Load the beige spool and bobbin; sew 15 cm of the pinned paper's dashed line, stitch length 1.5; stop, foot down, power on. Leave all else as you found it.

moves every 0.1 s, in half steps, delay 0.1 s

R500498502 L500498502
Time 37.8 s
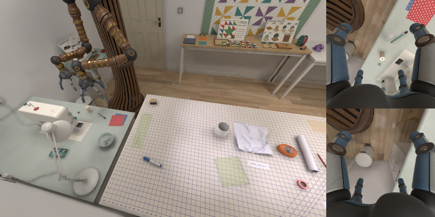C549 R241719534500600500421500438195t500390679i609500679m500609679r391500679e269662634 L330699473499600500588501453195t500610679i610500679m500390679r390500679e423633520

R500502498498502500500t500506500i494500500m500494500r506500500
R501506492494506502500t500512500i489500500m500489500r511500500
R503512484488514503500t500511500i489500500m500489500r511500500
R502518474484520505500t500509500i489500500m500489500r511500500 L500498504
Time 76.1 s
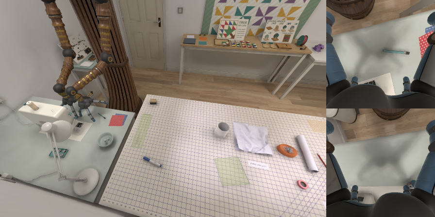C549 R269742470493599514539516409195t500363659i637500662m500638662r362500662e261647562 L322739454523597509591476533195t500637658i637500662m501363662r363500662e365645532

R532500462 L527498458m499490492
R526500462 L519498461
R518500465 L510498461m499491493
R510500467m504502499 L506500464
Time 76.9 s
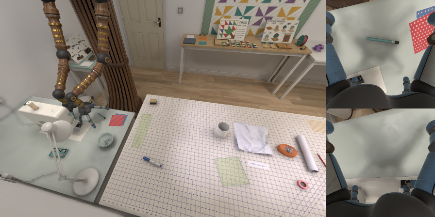C549 R275743453493599514539516409195t500363659i637500662m499640661r362500662e262640542 L329740438523597509591475533195t500637658i637500662m500361661r363500662e362639519

R503500490 L497498486m499492493
hold
R502498504
hold
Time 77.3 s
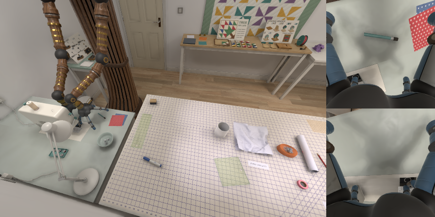C549 R275743451493599514540516409195t500363659i637500662m500638662r362500662e262638538 L329741435523597509591475533195t500637658i637500662m500362662r363500662e361638516

Rm505501499
hold
R502500504 L498498500
R504506504 L498502500
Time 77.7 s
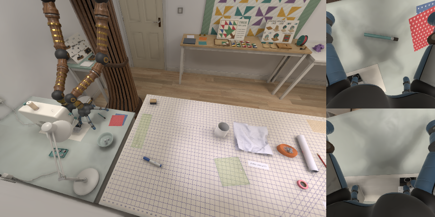C549 R275743451493599514540515409195t500363659i637500662m500638662r362500662e262638538 L329741436523597508591476533195t500637658i637500662m500362662r363500662e361638516

R504510506 L498506502
R504510506 L498508500
R502510504 L498508500m500490492
R502510502m505502499 L496506500
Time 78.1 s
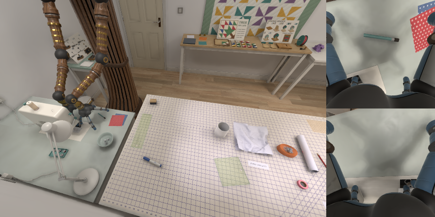C549 R275746451493599514540515409195t500363659i637500662m500638662r362500662e262637537 L329743436523597508591475533195t500637658i637500662m500362662r363500662e361637515

R502506504 L496504500
R500502502 L500500502
R498498500
R498496500 L500496504
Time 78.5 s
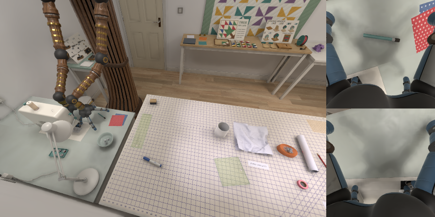C549 R275747451493599514540515409195t500363659i637500662m501640661r362500662e263637536 L329744436523597508591475533195t500637658i637500662m500361661r363500662e361637515

R498496500m503499500 L500492504
R496496500 L502488504m500492493
R496494498m502498501 L502484502
R496490498m501499500 L502480504m500493494
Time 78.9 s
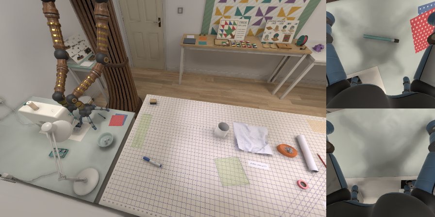C549 R274747451493599514541515410195t500363659i637500662m503638661r362500662e262637536 L329742436523597508591476533195t500637658i637500662m500360661r363500662e362638516

R496486500 L504476506
R496480502m499500500e490496495 L506478506m500494495
R498476500m497502499e490496495 L504482504m500500499
R498476500 Lm500502501
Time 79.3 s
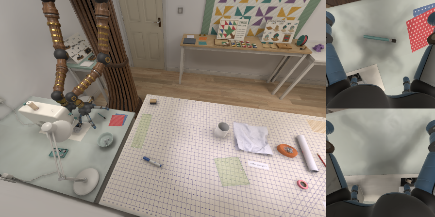C549 R273743450493599514542515410195t500363659i637500662m503637662r362500662e261637537 L330738437522597508591476533195t500637658i637500662m500359660r363500662e363639519

R498482500m497502499 Lm500502501
hold
Rm497503498
Rm497504497
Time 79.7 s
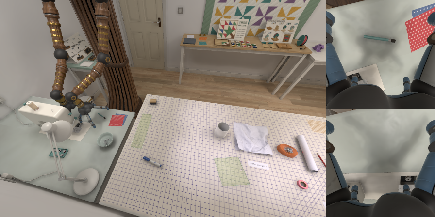C549 R273741450493599514543516411195t500363659i637500662m501636664r362500662e260637538 L330737437523597508591476533195t500637658i637500662m500362662r363500662e363639519

hold
R496494504m497505496 L503498508
R489492515 L505500520498496502500
R478490531m498505496 L514504535496490506500
R467486552m499503497 L533510546497486508500
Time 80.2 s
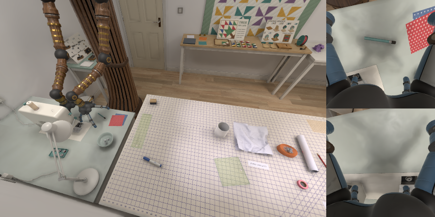C549 R272740452493599514542516411195t500363659i637500662m498639661r362500662e260638540 L331738439521597508591478535195t500637658i637500662m500362662r363500662e364641521

R454488569m501500500 L545516537497484510500
R439494572498506498500m502499501 L545522509497486508500
R426502563496510498500m502500500 L529520480498490504500
R413510550494512498500 L502512462
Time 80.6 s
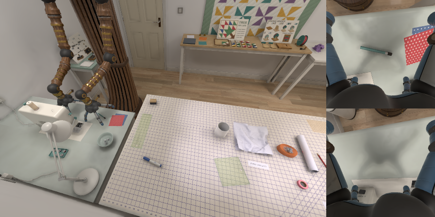C549 R260738466495599512540513409195t500363659i637500662m499639661r362500662e258645557 L339742444514599507588484545195t500637658i637500662m500362662r363500662e370645532

R409516542492514499500 L482500465
R406516540492514499500 L473484486
R409514542490514499500 L472476506
R411512544490514499500 L469476512
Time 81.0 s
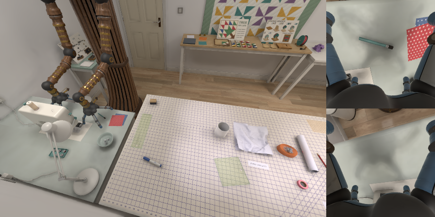C549 R240741474498600506531506405195t500363659i637500662m500638661r362500662e258649570 L336741438514599508587484546195t500637658i637500662m500362662r363500662e368642524

R418512535492512499500 L467486512
R429508515494510500500 L465496510
R444506496496506500500 L464506508
R463502482 L466514506
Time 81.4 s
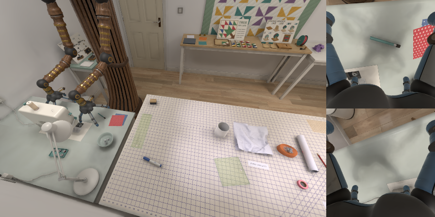C549 R223744480500600500523500403195t500363659i637500662m500638661r362500662e257649576 L328739441514599507587484546195t500637658i637500662m500362662r363500662e366642525

R481500485 L470518506
L478520507
R502498502 L486518507
L490516507
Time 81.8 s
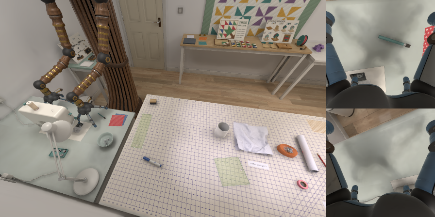C549 R219744477500600500523500403195t500363659i637500662m500638661r362500662e255649572 L322743441514599508587484546195t500637658i637500662m500362662r363500662e363641522

L494514504
hold
hold
hold
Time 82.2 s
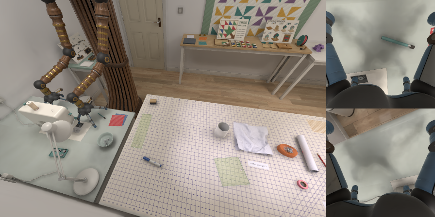C549 R219744477500600500523500403195t500363659i637500662m500638661r362500662e255649572 L320746442514599507587484546195t500637658i637500662m500362662r363500662e361640521

hold
hold
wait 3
L510486507
L521472511
